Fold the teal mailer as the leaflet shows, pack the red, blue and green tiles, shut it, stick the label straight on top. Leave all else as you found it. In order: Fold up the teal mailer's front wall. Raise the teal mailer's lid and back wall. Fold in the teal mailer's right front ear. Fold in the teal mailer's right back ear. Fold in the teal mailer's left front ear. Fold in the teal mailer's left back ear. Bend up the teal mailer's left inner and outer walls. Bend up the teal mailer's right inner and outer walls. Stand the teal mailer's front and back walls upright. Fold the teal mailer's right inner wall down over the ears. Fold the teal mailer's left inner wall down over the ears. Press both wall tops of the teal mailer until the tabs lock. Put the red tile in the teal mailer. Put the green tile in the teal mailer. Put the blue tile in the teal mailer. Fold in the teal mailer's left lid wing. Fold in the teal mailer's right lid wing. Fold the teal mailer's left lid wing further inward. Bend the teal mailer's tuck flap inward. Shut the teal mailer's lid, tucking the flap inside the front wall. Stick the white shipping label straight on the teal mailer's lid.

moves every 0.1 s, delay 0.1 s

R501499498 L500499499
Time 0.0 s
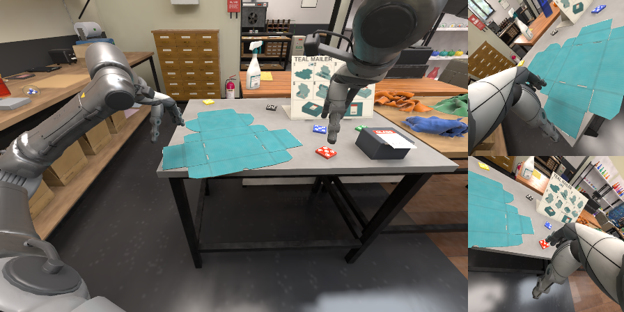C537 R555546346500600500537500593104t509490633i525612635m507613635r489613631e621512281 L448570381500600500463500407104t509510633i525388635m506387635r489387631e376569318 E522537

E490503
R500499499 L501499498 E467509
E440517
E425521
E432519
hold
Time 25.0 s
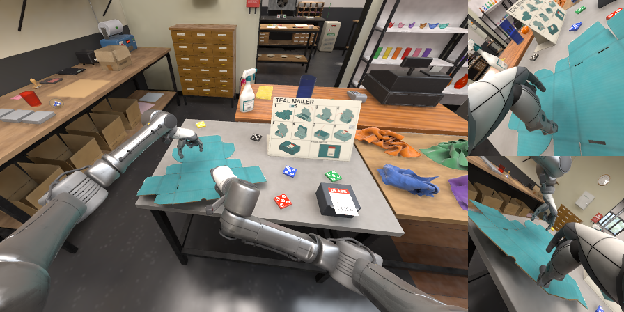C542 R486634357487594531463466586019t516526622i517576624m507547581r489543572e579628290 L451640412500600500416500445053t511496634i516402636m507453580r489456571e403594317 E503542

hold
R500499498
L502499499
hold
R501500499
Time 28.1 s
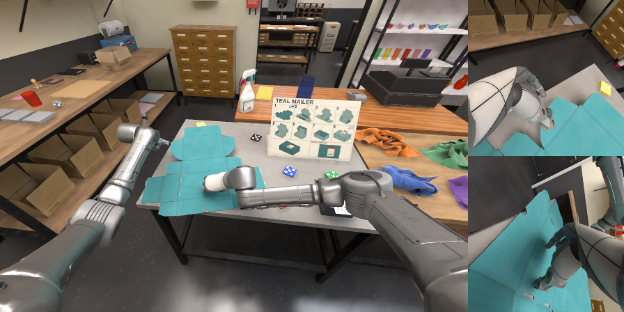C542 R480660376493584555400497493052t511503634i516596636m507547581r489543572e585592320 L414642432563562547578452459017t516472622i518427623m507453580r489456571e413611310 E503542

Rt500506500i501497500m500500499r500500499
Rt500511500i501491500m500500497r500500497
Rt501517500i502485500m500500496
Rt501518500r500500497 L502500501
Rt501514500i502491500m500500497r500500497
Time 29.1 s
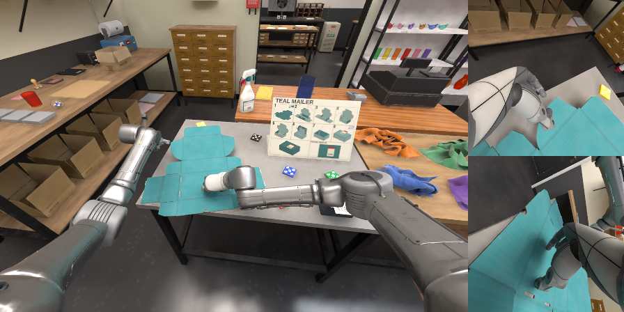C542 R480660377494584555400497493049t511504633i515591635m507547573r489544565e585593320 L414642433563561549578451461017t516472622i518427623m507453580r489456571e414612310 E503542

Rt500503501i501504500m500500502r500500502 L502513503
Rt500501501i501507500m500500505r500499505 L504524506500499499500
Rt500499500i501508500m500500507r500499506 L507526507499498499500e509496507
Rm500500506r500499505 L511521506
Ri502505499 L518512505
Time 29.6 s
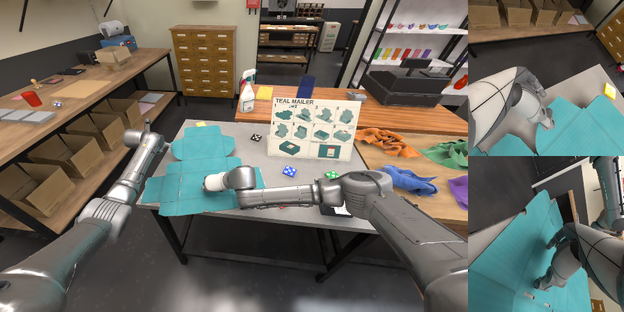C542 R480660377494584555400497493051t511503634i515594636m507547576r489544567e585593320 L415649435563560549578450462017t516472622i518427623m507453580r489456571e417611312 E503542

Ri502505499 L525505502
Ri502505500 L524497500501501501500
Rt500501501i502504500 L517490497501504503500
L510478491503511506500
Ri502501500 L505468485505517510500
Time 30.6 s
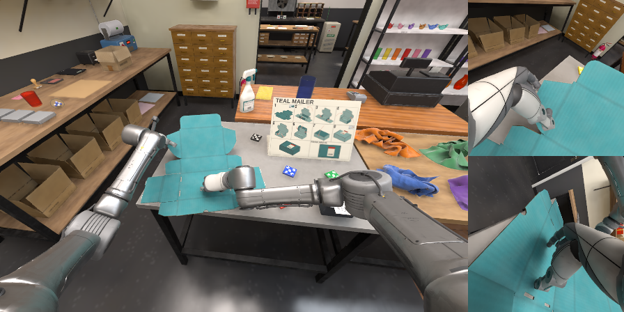C542 R480660376494584555400497494055t511503634i516601635m507547580r489543571e585592320 L427638426564568536568471433017t516472622i517425624m507453580r489456571e408616303 E503542

Rt500505500i501494500m500500499 L501480468508525508500
Rt500517500i501482501m500500497r500501497 L501482465508525507500i500503499
Rt501529499i502471499m500500496r500500497 L501484462509525507500
Rt501527499i502475499r500500497 L502488457509524506500
Rt501519500i503488500m500500497r500500497 L502492453509522505500
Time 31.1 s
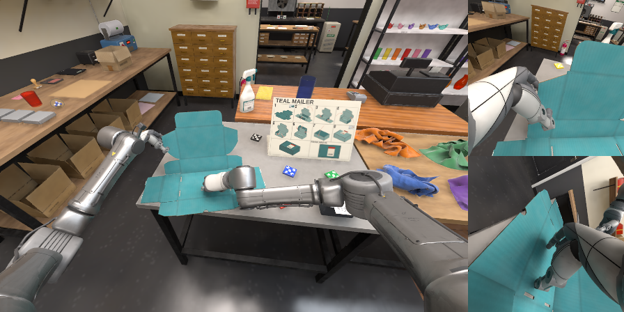C542 R480660377494584555400497494049t511504634i515592636m507547578r489544569e585592320 L427627407564575518533495406017t516472622i517425624m507453580r489456571e390614290 E503542

Rt500512500i502500500m500500497r500500497 L504498450509515503500
Rt500508500i501506500m500500497r500500497 L505505449510509502500i500503499
R501514499t500505500i501508500m500500497r500501497 L506513450510506501500
Rt500503500i501510500m500500497 L506518453509505501500
Rt500502500i501511500m500501498 L506522458506504501500
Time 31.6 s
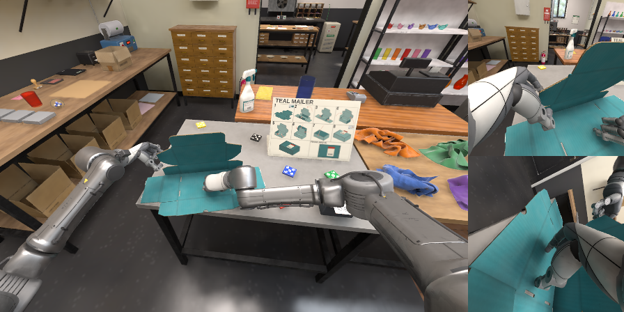C542 R480660377494584555400497494044t511506634i515583635m507547573r489544565e585593321 L429627382562577517509514401017t516472622i517426624m507453580r489456571e379619266 E503542

Rt500502500i501509500m500500501r500500501 L505521467503503500500i500503499
Ri501507501m500500503r500500502 L502506492
Rt500502501i501506501m500500504r500500503 L498488519498499499500
Rm500500503r500500503 L496479539494498499500
Ri502504500m500500503r500499503 L495479547491496499500
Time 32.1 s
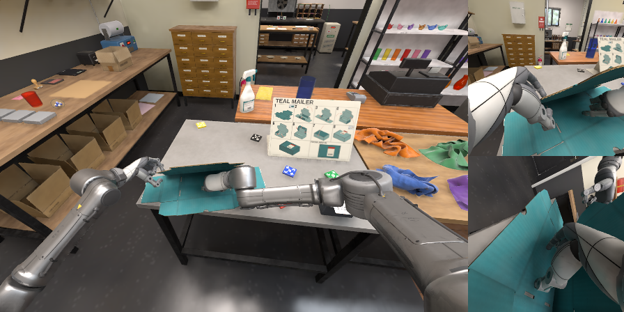C542 R480660377494584555400497493051t511503633i515593636m507547574r489545565e585592321 L431632373562576519506519402016t516472622i518428623m507453580r489456571e379622256 E503542

Rt500502500 L495484551490495499500i500501500
Rm500500502r500499502 L495489552489494498500i500499500
Rt500501500 L496496549490490497500
L497502545491485497500
Rm500500501 L498507541492480496500i500500501
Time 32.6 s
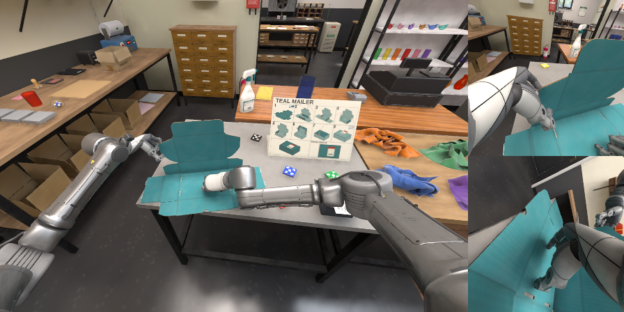C542 R480660377494584554400497494052t511503633i515594636m507547578r489543569e585593320 L428625397564576511516501401016t516472622i518427623m507453580r489456571e382613283 E503542

R503511499r500500501 L498510537493478495500i500499501
R503500499 L496513531493478495500
R503487498i501503500 L492514526493479495500
R501474498 L481512519495481495500
R500467497t500499500i500502499m500500502r500500501 L473509512496485496500
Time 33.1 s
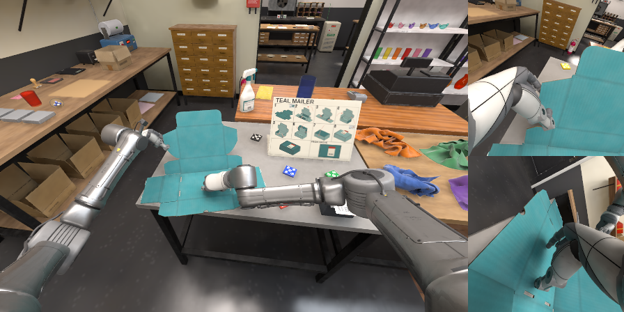C542 R480660376494584553400496494052t511504634i516596636m507547579r489543570e586591320 L425629414565573522545486412017t516472622i518426624m507453580r489456571e395614295 E503542

R500477496 L479505504498491498500
Ri500501500r500500501
R501499499 L500500499
hold
L501500499
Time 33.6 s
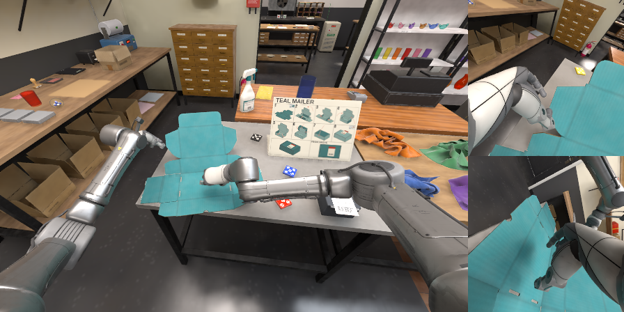C542 R481650375492585553400494494054t511503634i516599635m507547580r489543571e589586322 L417633419565570530559479422017t516472622i518426624m507453580r489456571e397614297 E503542

hold
L500499497
L500499497
R501499499
hold
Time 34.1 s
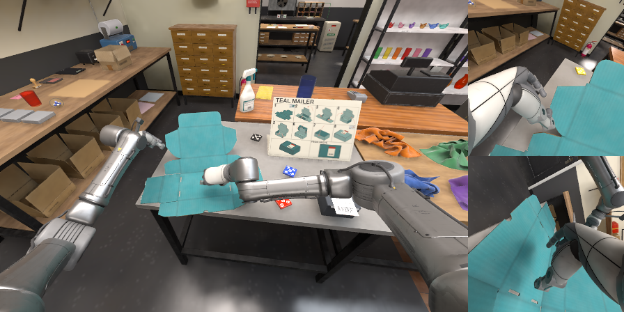C542 R480650375492585553400494494054t511503634i516599636m507547580r489543571e589586321 L417633419564571530559479422017t516472622i518426624m507453580r489456571e397614296 E503542

R501499499
hold
R507498496498504503500t501504500i500498500 L502496492500505504500t499503500i499497500
R519497492494513508500t501508496i500494498e520518484 L504491481501513511500t499507500i499493500
R530497488491520511500t502510493i500491494e529529474 L506486472501520516500t499510501i499491501
R535496486490522512500t503511490i500490491e530533468 L508485468501524518500t498511504i499490504
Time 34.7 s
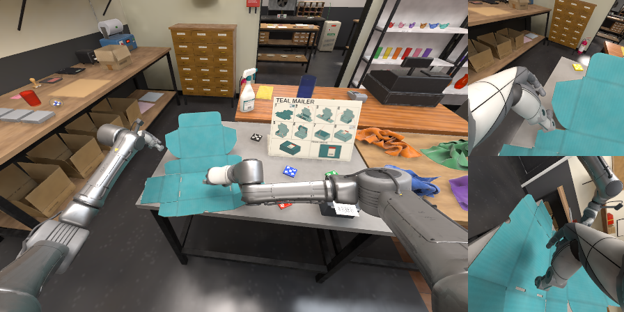C542 R485649373492587549401487507045t512509632i516594635m507547580r489543571e593589318 L417632414560577523551485415023t515477622i517421624m507453580r489456571e394613294 E503542

R536496487489523513500t502510492i500490490 L508485468501525519500t497513508i499489508
R535496488489523513500t502510495i501490493 L508486468501525519500t497511510i500490510
R534497487489524513500t501508498i501490497 L509487468501525519500t498509507i501495506
R535497487490524512500i501496499 L510488469501525519500i500495503
R535497487490523512500i500496500 L513490473501526518500
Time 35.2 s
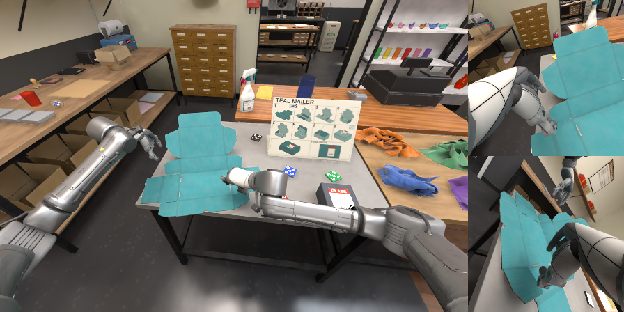C542 R502648366489593534418472549022t515524622i517577623m507547580r489543571e607605300 L420626397535593504513499401048t511494634i516407635m507453580r489456571e381605289 E503542

R534498488490523512500t500502500i500497500 L517494477502527516500
R529503489492519511500t498495502m500500499 L522499484503528512500i500499500
R522510492497513509500t500507498i502487496m500500497r500500498 L526504490503529508500
R514517495501507506500t500503499i500499500m501500500r500500501 L530508495503530505500
R509523496504502505500t501510498i501495499m500500499r500500499 L533511498504531504500
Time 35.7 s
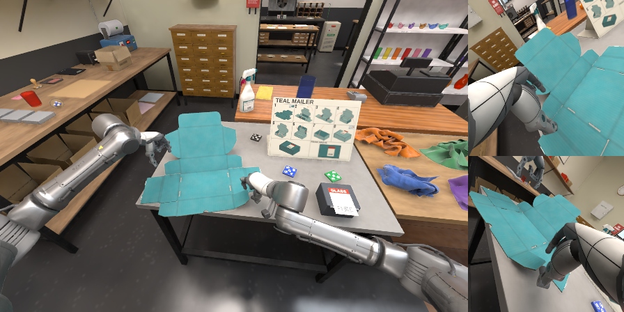C542 R516650362480594527443466575015t516527622i518569622m507547578r489543570e614617282 L429626389512599498464502407050t511495634i516403635m507453580r489456571e375598289 E503542

R505520497504500503500t500499500i499506502m500500502r500500501 L535512500504531503500
R503510498503500501500t500498501 L535513500504530503500
L532514500504530504500
L528517499504530504500
L522523499503523503500
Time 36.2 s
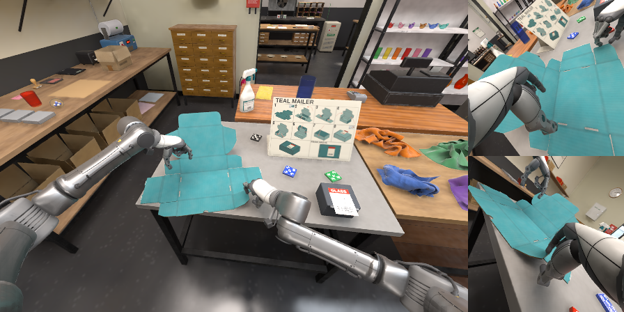C542 R518656361477592531445461574016t516528622i518574623m507547580r489543571e613624273 L446633389504600500420503440051t511495634i516403635m507453580r489456571e381596298 E503542

L515530499
L509537499500503500500
L504541499
L501539499
L500533499
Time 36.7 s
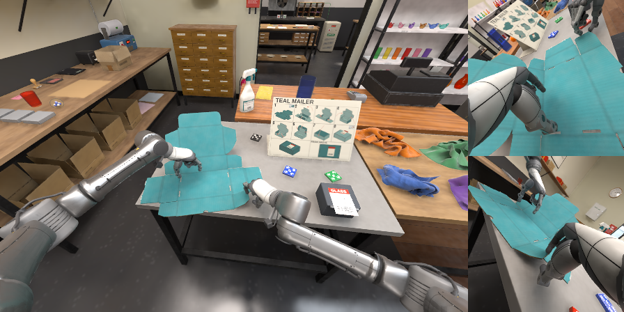C542 R518656361477592531445461574017t516528622i518574623m507547580r489543571e613624273 L452652389502600501412502453051t511495634i516403635m507453580r489456571e388602301 E503542

L500526498
L500521498
L500515498
L499515498
Lt500498501
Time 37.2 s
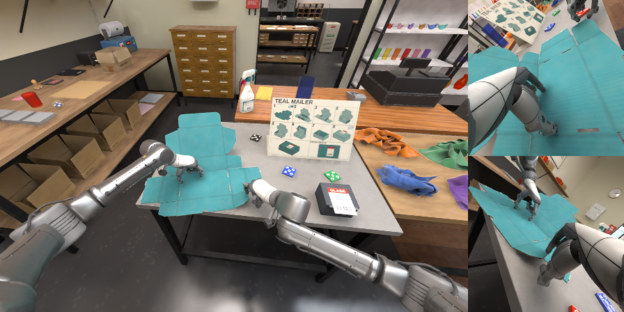C542 R518656362477592532445461574017t516528622i518574623m507547580r489543571e612624274 L451660391501600501412501453053t511497633i516404635m507453580r489456571e391606302 E503542

Lt500497501
hold
Lt500496501
hold
R498500502 Lt501495501
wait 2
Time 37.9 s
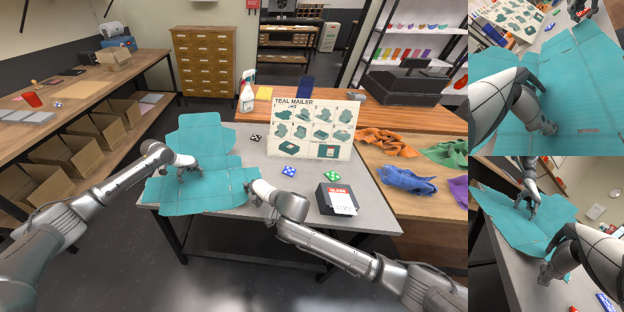C542 R517656363477592532445461574017t516528622i518574623m507547580r489543571e612624275 L452660391500600501412501453052t511497634i516403635m507453580r489456571e391606302 E503542

R499500501 Lt501495501
Lt501494501i501500501
R499501501
R499505501
R499510502 L498515498t500496500
R499513503 Lt500491500i500508500m500500499r500500499
R498513503e496503499 Lt501483500i501516500m500500496r500500497
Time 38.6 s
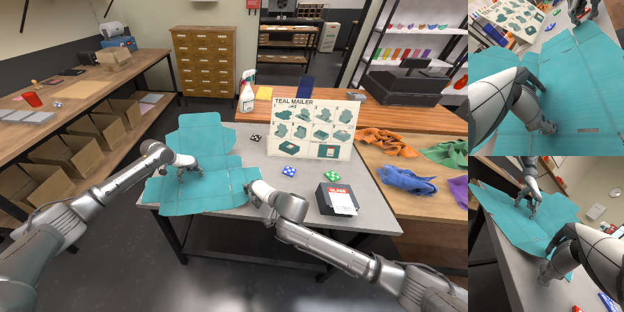C542 R517658363477592532445461574017t516528622i518574623m507547580r489543571e611625274 L452659391501600501412501452052t511496634i517403636m507453580r489456571e391606302 E503542

R495509504e495502503 Lt501476500i501523499
R491503505 Lt501480500i501518499m500500497r500500497
R488502506 Lt501484500i501512500m500500497r500500497
R487502506 Lt501488500i501503500m500500497r500500497
R486501504500502501500 Lt500491500i500498500m500500497r500500497
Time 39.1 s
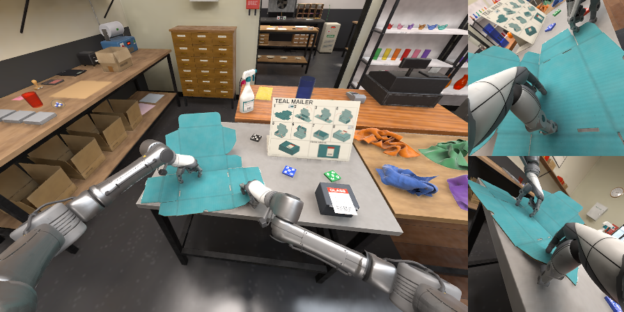C542 R515661365477592531445461574016t516528622i518574623m507547580r489543571e608626276 L451659391501600501412502452047t511495634i516413635m507453575r489456567e391606303 E503542

R484501501500505501500 Lt500493500i500497500m500500497r500499497
R480501499500507500500 Lt500494500i500495500
R478500497500509500500 Lt500495501i500494501m500499500r500499500
R476500496500509500500 Lt500496501m500500502r500500502
R476500495501509500500 Li500493501m500500504r500500503
